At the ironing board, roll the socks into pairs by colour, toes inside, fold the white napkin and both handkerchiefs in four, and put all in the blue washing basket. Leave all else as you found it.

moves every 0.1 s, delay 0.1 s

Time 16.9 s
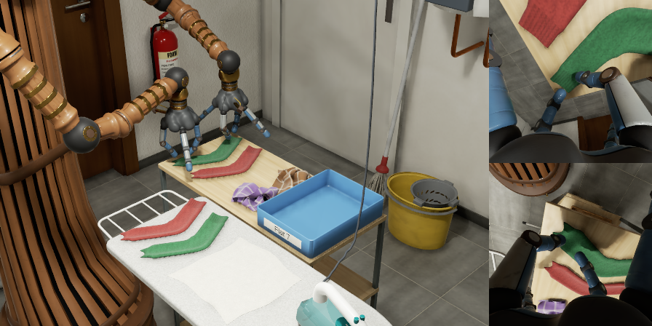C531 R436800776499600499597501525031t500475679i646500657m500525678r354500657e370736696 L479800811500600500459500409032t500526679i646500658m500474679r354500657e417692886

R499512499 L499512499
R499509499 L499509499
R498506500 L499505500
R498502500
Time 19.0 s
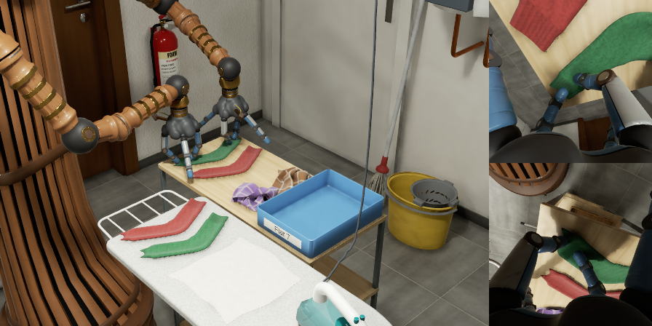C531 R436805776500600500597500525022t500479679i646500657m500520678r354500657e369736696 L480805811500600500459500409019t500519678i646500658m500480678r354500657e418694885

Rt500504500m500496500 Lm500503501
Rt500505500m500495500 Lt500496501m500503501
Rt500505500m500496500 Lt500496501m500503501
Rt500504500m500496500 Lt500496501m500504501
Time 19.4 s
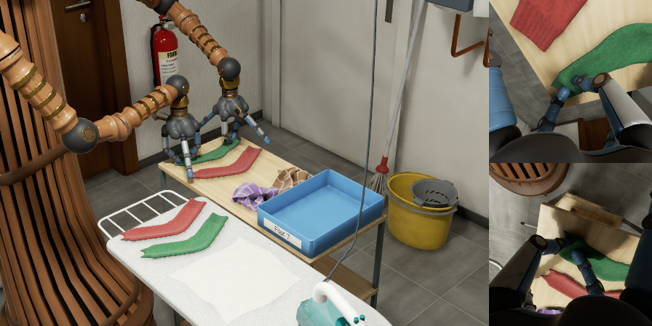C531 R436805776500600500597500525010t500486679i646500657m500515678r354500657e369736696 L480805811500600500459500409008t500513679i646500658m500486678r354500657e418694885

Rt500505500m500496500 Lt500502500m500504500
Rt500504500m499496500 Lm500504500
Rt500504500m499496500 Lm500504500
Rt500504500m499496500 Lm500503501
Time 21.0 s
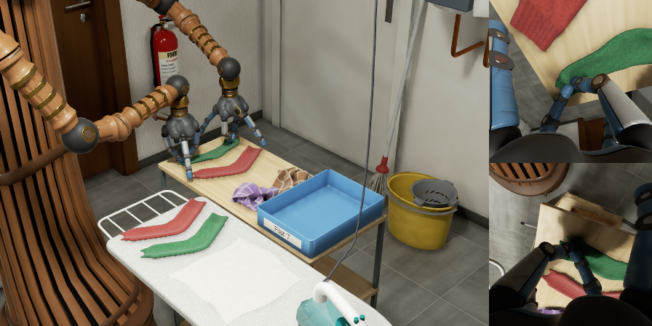C531 R436805776500600500597500525000t500495678i628500670m501508678r372500670e369736696 L480805811500600500459500409000t500513678i627500672m500494678r372500671e418694885

R502490501i491500505r509500505 L497491497i496500502r508500505
R504480500i491500504r509500504 L496481494i495500503r505500503
R504474499i493500503r507500503 L495474492
R504471496 L496471489i496500502e507489502
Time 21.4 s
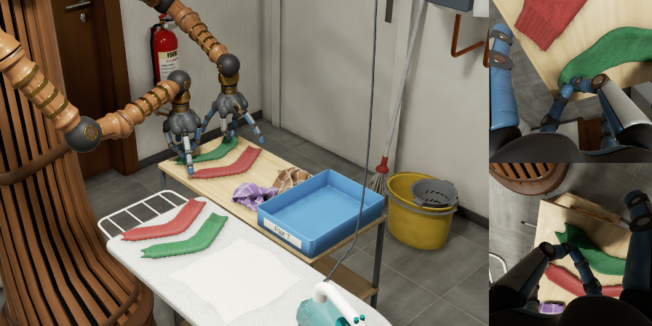C531 R438798776500600500597500525000t500495678i618500676m501508678r382500676e371735696 L479798809500600500459500409000t500512678i623500674m500494678r379500676e417692886

R503469494i498500501r502500501 L497469489e509488502
R503470493 L498469488e509489501
R502472492i499500501r501500501 L498471488i498500501e509491500
R501473491 L498474489i498500501e510491499
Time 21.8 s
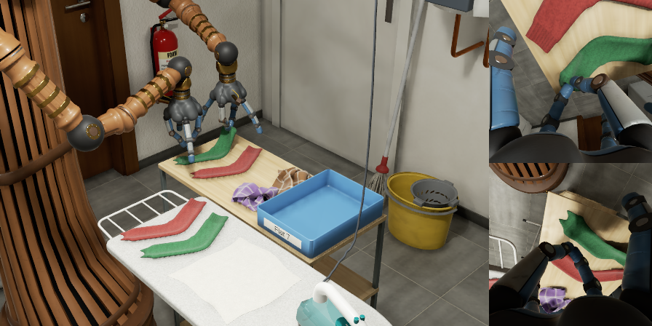C531 R440785773500600500597500525000t500495678i616500677m501508678r384500677e374733694 L478785804501600500459500409000t500512678i620500675m500494678r380500676e421687887

R500478491t500520486i497500502m499470478r503500502 L499478490
R499485493500500500500t500513490i491500504m499479485r509500504 L499485493
R498492496t500507494m499488492 L499491496i499500500
Rt500500498i492500503m499497498r508500503
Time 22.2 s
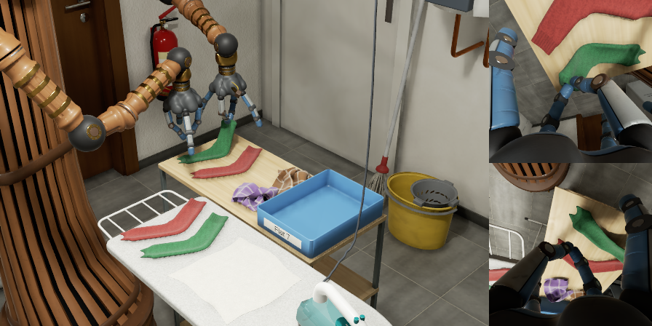C531 R440778770500600500597500525000t500494678i609500680m501508677r391500680e375732692 L478778801500600500459500409000t500512678i618500676m500494678r380500676e423685887

R499499499t500499499i504500498m499500499r496500498 Li499500500
Ri513500494r487500494 Li498500501
Ri518500492r482500492
Ri516500492r484500492
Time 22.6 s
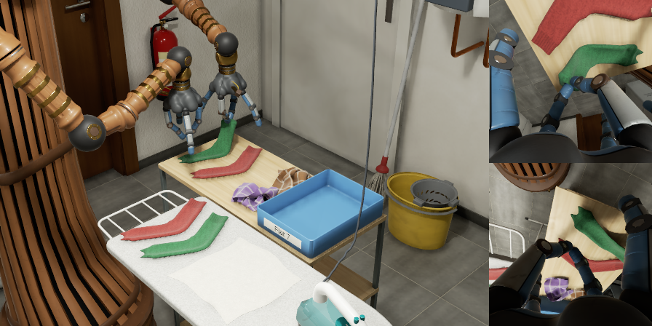C531 R440777770500600500597500525000t500492677i618500676m500509677r382500676e375732693 L478778801500600500459500409000t500512678i617500677m500494678r380500676e423685887

Rt500496501i528500482m500504502r472500482 Li499500500
Rt500499501m500502502
Rm500501502
Rm500498501
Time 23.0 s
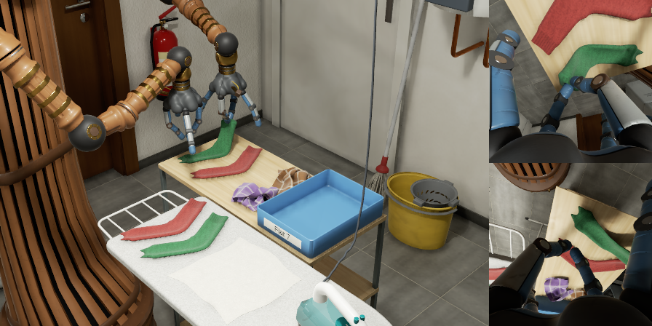C531 R440777770500600500597500525002t500490678i644500659m500512679r356500659e375732693 L478778801500600500459500409000t500512678i615500677m500494678r380500676e423685887

Rt500502500m500496500
Rt500504497i501500499m500492495r499500499
Rt500514491i497500502m500479485r503500502
Rt500520486i493500506m500470477r507500506
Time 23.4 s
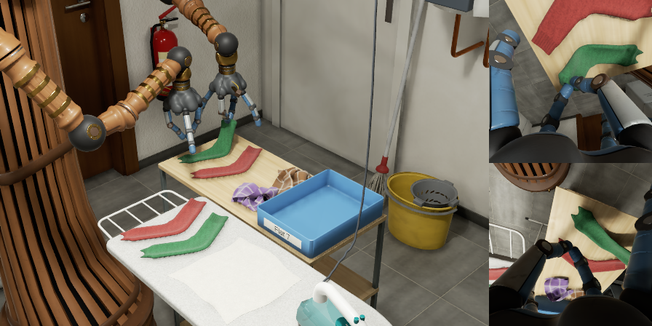C531 R440777770500600500597500525000t500493677i643500660m500507678r357500660e375732693 L478778801500600500459500409000t500512678i615500677m500494678r380500676e423685887

Rt500513492i489500509m500480486r511500509
Rt500506496i488500509m500490493r512500509
Rt500499500i490500507m500499499r510500507
Rt500498500i497500502m500500499r503500502
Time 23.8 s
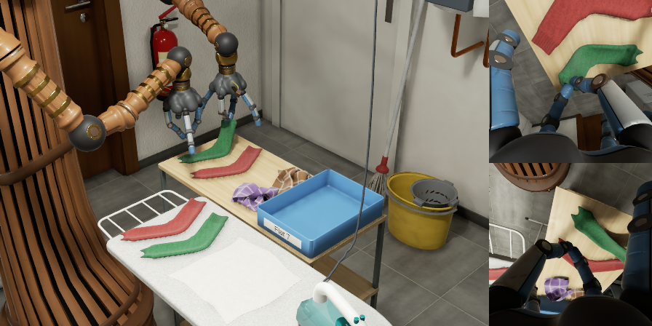C531 R440777770500600500597500525000t500493677i630500671m500508677r370500671e375732693 L478778801500600500459500409000t500512678i615500677m500494678r380500676e423685887

Ri504500497r496500497
Ri507500495r493500495
Rt500506496m500491494
Rt500515491i502500499m500479486r498500499
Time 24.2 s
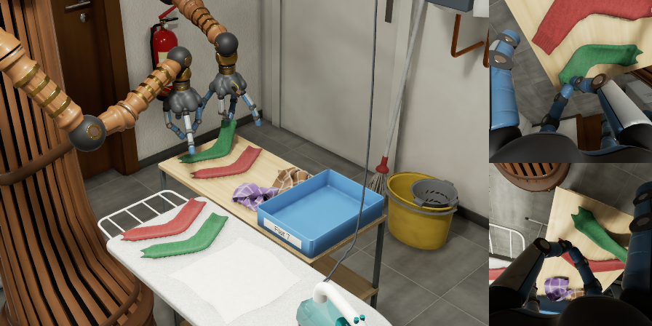C531 R440777770500600500597500525000t500491677i634500668m500508677r366500668e375732693 L478778801500600500459500409000t500512678i615500677m500494678r380500676e423685887

Rt500520486i497500502m500471478r503500502
Rt500513491i492500505m500480486r508500505
Rt500506496i489500507m500489493r511500507
Rt500499500i492500505m499499499r508500505
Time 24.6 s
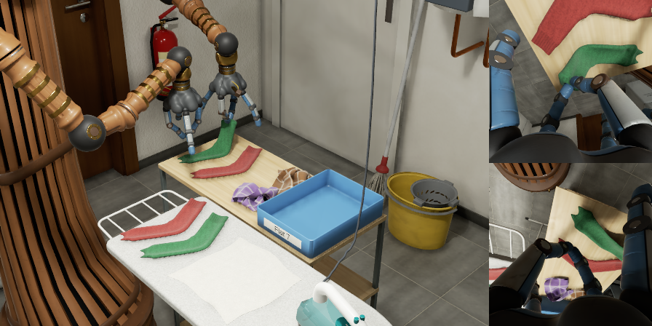C531 R440777770500600500597500525000t500493676i624500674m501507676r376500674e375732693 L478778801500600500459500409000t500512678i615500677m500494678r380500676e423685887

Rt500497501i504500498m500503501r496500498
Ri511500493r489500493
Ri513500491r487500491
Rt500506497i512500491m500492495r488500491
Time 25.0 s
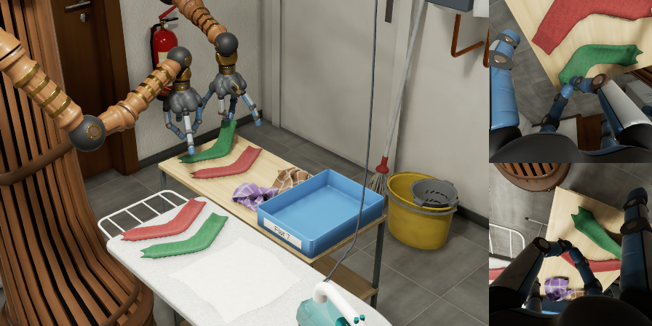C531 R440777770500600500597500525000t500490677i627500673m500509677r373500673e375732693 L478778801500600500459500409000t500512678i615500677m500494678r380500676e423685887

Rt500515491m500479486
Rt500521486i506500496m500470478r494500496
Rt500516489i500500499m500477483r500500499
Rt500509494i495500503m500486491r505500503
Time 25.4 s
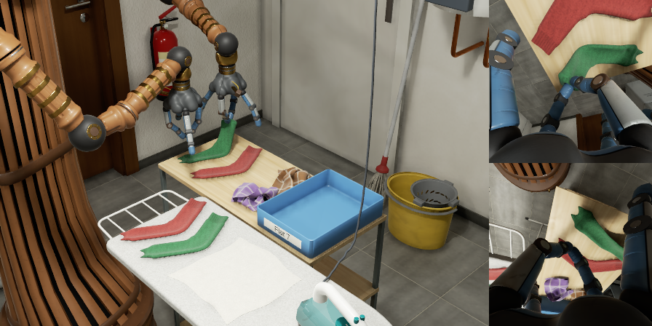C531 R440777770500600500597500525000t500493676i630500670m501506675r370500670e375732693 L478778801500600500459500409000t500512678i615500677m500494678r380500676e423685887

Rt500502498i492500505m500495497r508500505
Rt500496501i498500501m500503502r502500501
Ri507500495r493500495
Ri512500492m500503501r488500492
